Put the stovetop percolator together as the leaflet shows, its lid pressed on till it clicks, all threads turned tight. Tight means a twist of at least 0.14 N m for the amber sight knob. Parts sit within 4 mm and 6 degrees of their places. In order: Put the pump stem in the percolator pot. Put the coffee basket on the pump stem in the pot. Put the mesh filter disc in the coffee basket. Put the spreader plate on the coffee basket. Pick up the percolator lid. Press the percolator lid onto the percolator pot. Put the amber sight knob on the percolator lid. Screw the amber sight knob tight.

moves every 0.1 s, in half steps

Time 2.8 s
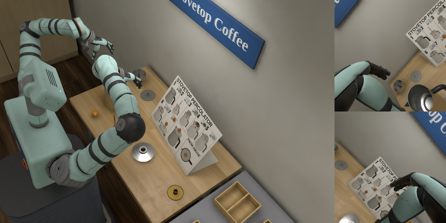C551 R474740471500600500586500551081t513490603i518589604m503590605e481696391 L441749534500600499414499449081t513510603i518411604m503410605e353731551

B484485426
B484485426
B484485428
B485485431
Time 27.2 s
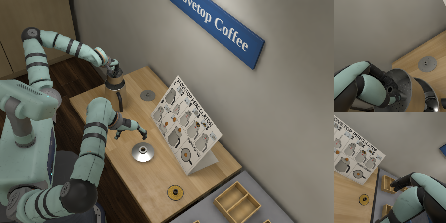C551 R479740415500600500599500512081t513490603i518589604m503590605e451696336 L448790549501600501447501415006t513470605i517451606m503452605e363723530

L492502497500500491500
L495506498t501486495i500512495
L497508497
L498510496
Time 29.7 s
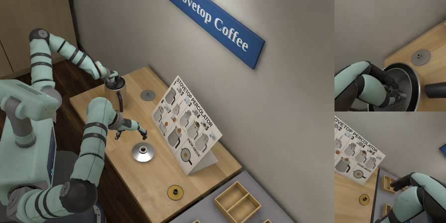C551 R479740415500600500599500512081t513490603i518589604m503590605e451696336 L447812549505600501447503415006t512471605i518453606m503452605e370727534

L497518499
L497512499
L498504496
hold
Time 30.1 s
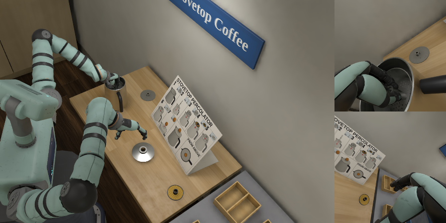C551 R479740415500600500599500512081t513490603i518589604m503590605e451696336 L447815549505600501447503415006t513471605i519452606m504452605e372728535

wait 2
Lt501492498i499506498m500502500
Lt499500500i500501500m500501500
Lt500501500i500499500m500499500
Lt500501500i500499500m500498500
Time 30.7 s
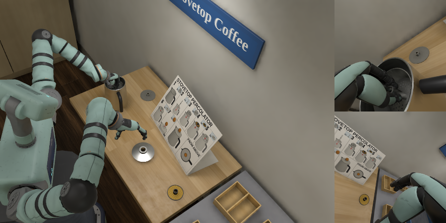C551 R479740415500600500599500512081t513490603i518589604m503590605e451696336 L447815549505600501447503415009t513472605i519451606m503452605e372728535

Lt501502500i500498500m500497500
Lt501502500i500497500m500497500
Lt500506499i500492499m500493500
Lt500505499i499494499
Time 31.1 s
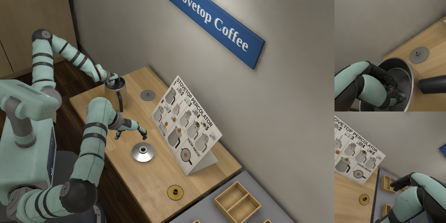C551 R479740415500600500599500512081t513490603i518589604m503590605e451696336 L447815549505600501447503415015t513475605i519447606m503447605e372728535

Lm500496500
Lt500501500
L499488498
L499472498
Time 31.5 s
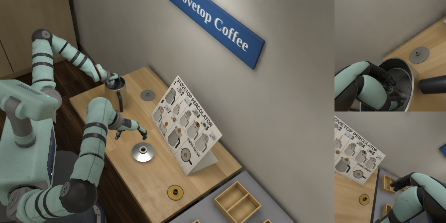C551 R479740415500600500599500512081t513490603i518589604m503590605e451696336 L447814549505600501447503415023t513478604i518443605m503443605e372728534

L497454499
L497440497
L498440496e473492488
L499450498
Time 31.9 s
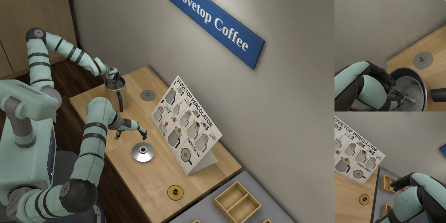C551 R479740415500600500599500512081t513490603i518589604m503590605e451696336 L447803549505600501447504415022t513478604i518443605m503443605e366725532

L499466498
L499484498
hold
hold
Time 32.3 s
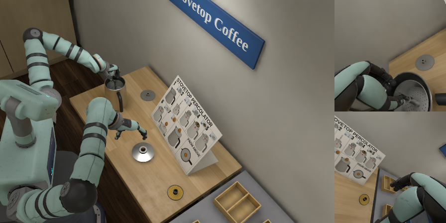C551 R479740415500600500599500512081t513490603i518589604m503590605e451696336 L447800549505600501447503415022t513478604i518443605m503443605e365724531

hold
Lt500501500i500499500m500501500
Lt499507501i499491502m500506497
Lt499519502i497480502m501518481
Lt500527500i496473499m501519467
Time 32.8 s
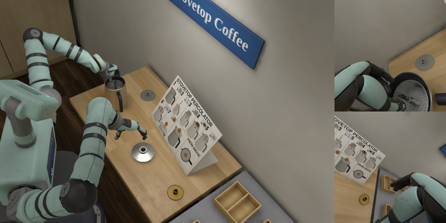C551 R479740415500600500599500512081t513490603i518589604m503590605e451696336 L447799549505600501447503415035t512490606i516428608m504457593e365724531

Lt500525497i496478496m502511465
Lm501503481
Lm500501492
Lm500500495
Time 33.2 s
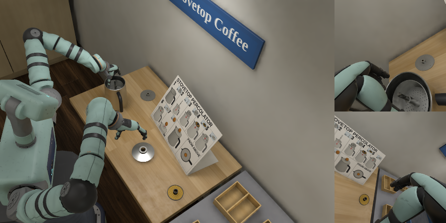C551 R479740415500600500599500512081t513490603i518589604m503590605e451696336 L447800549505600501447503415058t512510603i513414605m505464566e365724531

hold
hold
hold
hold
L501476493
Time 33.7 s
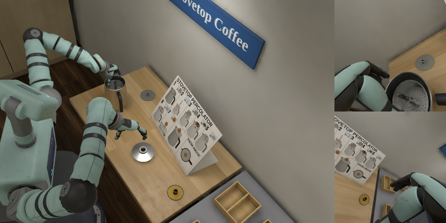C551 R479740415500600500599500512081t513490603i518589604m503590605e451696336 L447799549505600501447503415059t512511603i513414605m505463562e365724531

L507458481499502498500t500492501i500503500
L521460460499506498500t500486501i500508500
L535472438499506498500t500484501i500511500
L545492422499506498500t500486500
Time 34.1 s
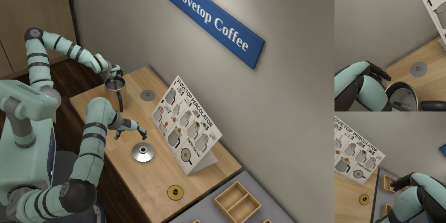C551 R479740415500600500599500512081t513490603i518589604m503590605e451696336 L454792539507600500444504417039t512496604i513425606m505463562e366725531

L552506412497508499500t500487500i500508499
L554512411497508499500t500488500i500511500
L552514412499506498500t500495500i500511500
L549516411498506496500i500505500
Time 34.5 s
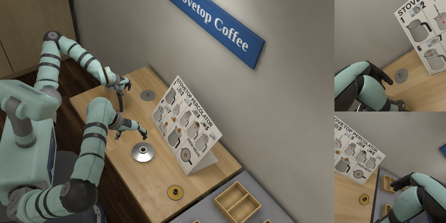C551 R479740415500600500599500512081t513490603i518589604m503590605e451696336 L466796519507600498440503420022t512485604i513437605m505463562e383732537

L550516409497508497500t500498500i500503500
L550514409497508499500t500501500e602540501
L551514410499508498500t501495500i501508499m500500499
L552514412498508496500t500499500i500501500m500500501
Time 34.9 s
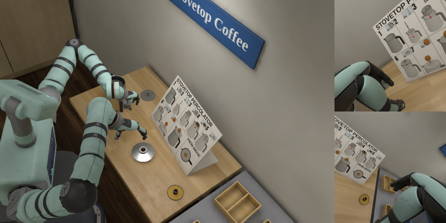C551 R479740415500600500599500512081t513490603i518589604m503590605e451695336 L477800500508600497435503424018t513483604i513441605m505463562e406741537

L551516410497506497500t500495499i500504499m500500501
L549516411497506499500t500500501i499497500
L551514410499508498500t500501500
L551514410498508496500
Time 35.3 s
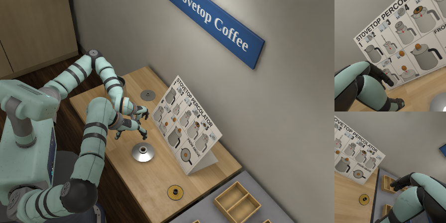C551 R479740415500600500599500512081t513490603i518589604m503590605e451695336 L489804480509599495432502427018t513482604i513439605m505463563e428749529

L549516411497508497500
L549516411497508497500
L549514411498508496500
L550514413498506496500
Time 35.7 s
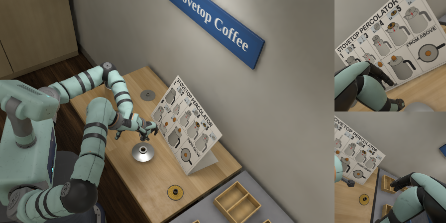C551 R479740415500600500599500512081t513490603i518589604m503590605e451695337 L501808460509599493428502431019t513483604i513439605m505463563e444755515

L552514412497506497500
L552516412497508497500
L550516413497508497500
L550516413497508497500
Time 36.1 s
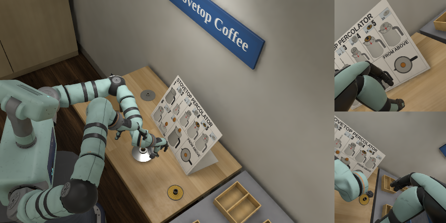C551 R479740415500600500599500512081t513490603i518589604m503590605e451695337 L513812440509599490424501435019t513483604i513439605m505463563e455760498

L551518415497508497500
L550524417497508497500
L548530418498508496500
L546542424497508495500
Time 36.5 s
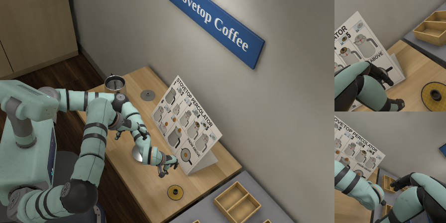C551 R479740415500600500599500512081t513490603i518589604m503590605e451695336 L524819421509599489421500439019t513483604i513439605m505463563e461766477

L542556432496508495500
L532566450497506497500
L521568468497506497500
L510558484
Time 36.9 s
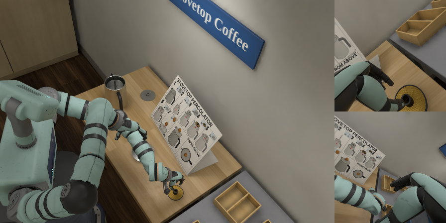C551 R479740414500600500599500512081t513490603i518589604m503590605e451695336 L531834411509599487418500443019t513483604i513439605m505463563e460774461

L503542497498504496500
L500520504
L500504504
L499498503
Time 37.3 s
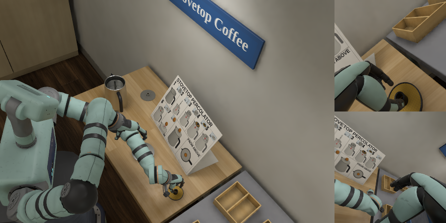C551 R479740414500600500599500512081t513490603i518589604m503590605e451695336 L531838411510599486417501444019t513483604i513439605m505463563e459777458

hold
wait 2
L497496503e503494501
L495496504
hold
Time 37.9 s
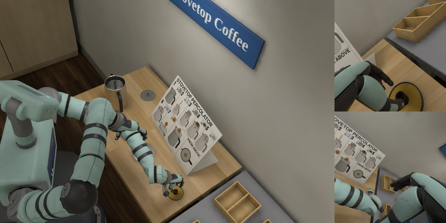C551 R479740414500600500599500512081t513490603i518589604m503590605e451696336 L531838411510598486417501444019t513483604i513439605m505463563e459777459

hold
hold
L496512502
L496526502
L496526502
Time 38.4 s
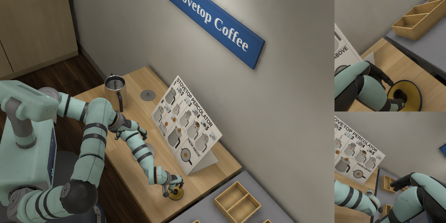C551 R479740414500600500599500512081t513490603i518589604m503590605e451696336 L531842411510599486417500444019t513483604i513439605m505463563e459778458

L496520502
L496510502
hold
hold
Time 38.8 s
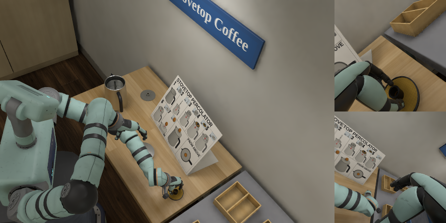C551 R479740414500600500599500512081t513490603i518589604m503590605e451696336 L531845411510598486417501444019t513483604i513439605m505463563e458780457

Lt500498500i500502500
Lt500495500i500504500
hold
Lt500496500i500504500
Lt500497500i500504500
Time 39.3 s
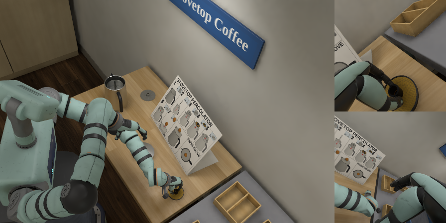C551 R479740414500600500599500512081t513490603i518589604m503590605e451696336 L531845411510598486417501444012t513478604i513443605m505463563e458780457

Lt500497500i500504500
Lt500497500i500502500
Li500503499m500500499
Lt500494498i501507498m500500497
Lt500493498
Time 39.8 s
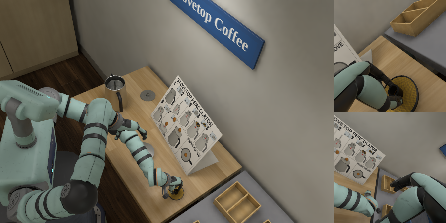C551 R479740414500600500599500512081t513490603i518589604m503590605e451696336 L531845411510598486417501444010t513477604i513445605m505463561e458780457

Lt500492498i501508498m500500497
Lm500500497
hold
Lt501493498m500500497
hold
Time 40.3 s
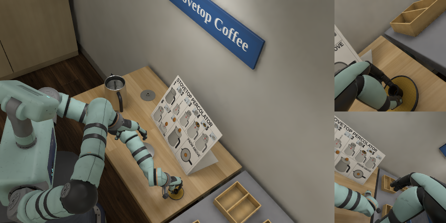C551 R479740414500600500599500512081t513490603i518589604m503590605e451696336 L531845411510598486417501444010t512476604i513445605m505463557e458780457

L498492501
L496476502m500500498
L495456504
L491434513
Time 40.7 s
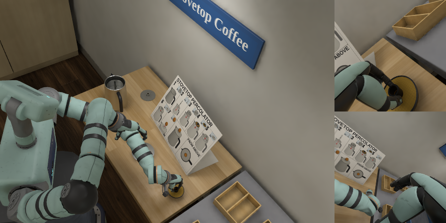C551 R479740414500600500599500512081t513490603i518589604m503590605e451696336 L530838412510598486417501444010t512476604i513445605m505463555e459778460

L485418525m500499498e513458551
L473416541e509454573
L461420560e501460588
L453434575e492466596
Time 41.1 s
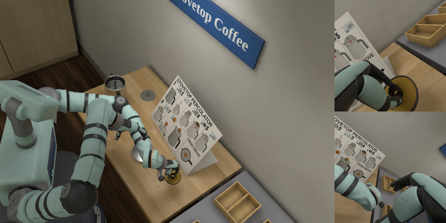C551 R479740414500600500599500512081t513490603i518589604m503590605e451696336 L524821422511598486417501444010t512476604i513445605m505462553e461769476

L448448583
L445460587
L446466589
L444472589
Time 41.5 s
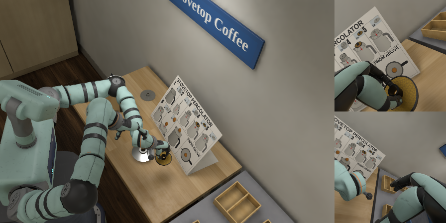C551 R479740415500600500599500512081t513490603i518589604m503590605e451696336 L513813442511598486417501444010t512476604i513445605m505462553e455763498

L443474590
L443476590
L443478590
L443476592
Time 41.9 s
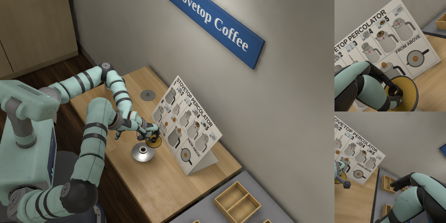C551 R479740415500600500599500512081t513490603i518589604m503590605e451696336 L500808462511598486417501444010t512476604i513445605m505462553e442758518

L443476590
L443476590
L444476589
L444476589
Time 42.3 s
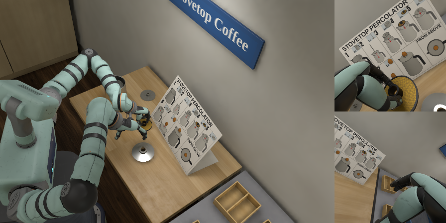C551 R479740415500600500599500512081t513490603i518589604m503590605e451696336 L488803482511598486417501444010t512476604i513445605m505462553e421751533

L444476589
L443476588
L443474588
L443474588
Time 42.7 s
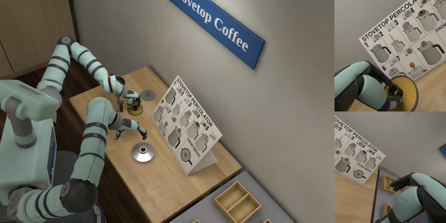C551 R479740415500600500599500512081t513490603i518589604m503590605e451696336 L476798503511598486417501444010t512476604i513445605m505462553e396740539

L444474589
L444476589
L443476588
L445474587e422460470
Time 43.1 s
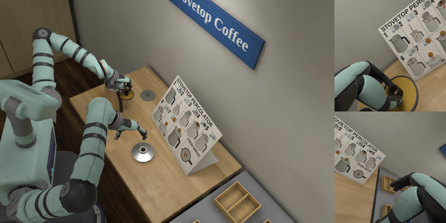C551 R479740415500600500599500512081t513490603i518589604m503590605e451696336 L464794523511598486417501444010t512476604i513445605m505462553e374726534

L445474587e433472469
L444478588
L445484587
L450498578501500502500
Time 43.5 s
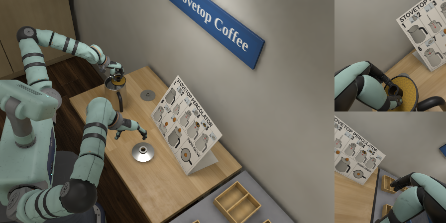C551 R479740415500600500599500512081t513490603i518589604m503590605e451696336 L452790543511598485417501444010t512476604i513445605m505462553e361720527

L457516564
L474528539
L488530517
L495518504t502493499
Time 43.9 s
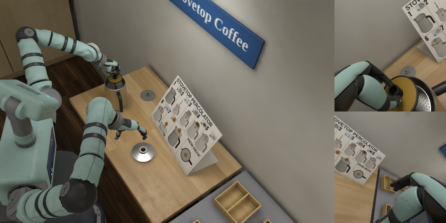C551 R479740415500600500599500512081t513490603i518589604m503590605e451696336 L447796551510598485417500444010t512476604i513445605m505462553e360720527

L497504497
hold
hold
hold
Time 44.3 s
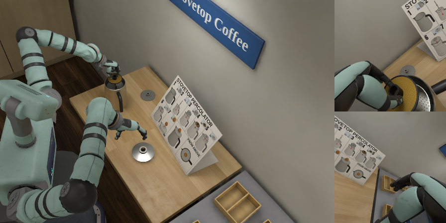C551 R479740415500600500599500512081t513490603i518589604m503590605e451696336 L447797550510598486417500444010t514477604i513445605m505462553e360720527

hold
L501496497
L500496496
hold
L498496496
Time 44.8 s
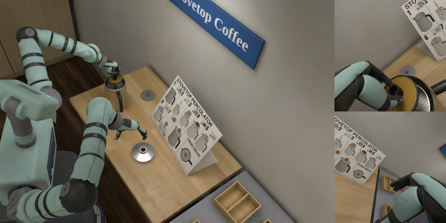C551 R479740415500600500599500512081t513490603i518589604m503590605e451696336 L448797550510598486417500444010t514477604i513445605m505462553e360720527

hold
hold
L496506495
L495516494
L496524495
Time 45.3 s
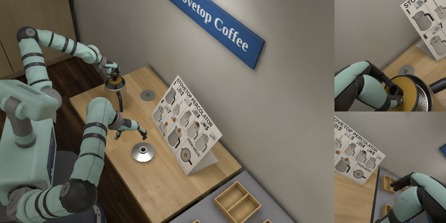C551 R479740415500600500599500512081t513490603i518589604m503590605e451696336 L447799550510598486417500444010t514477604i513445605m505462553e361720527

L499530498t500492498
L499530498
L497526499
L498518496
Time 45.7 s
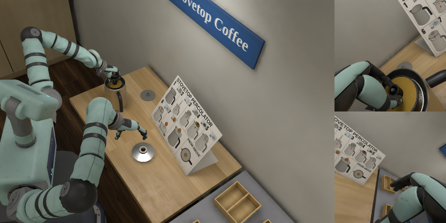C551 R479740415500600500599500512081t513490603i518589604m503590605e451696336 L447806550510598486417500444010t513476604i513445605m505462553e364722529

L498512496
L497508499
L497508499
L498504496
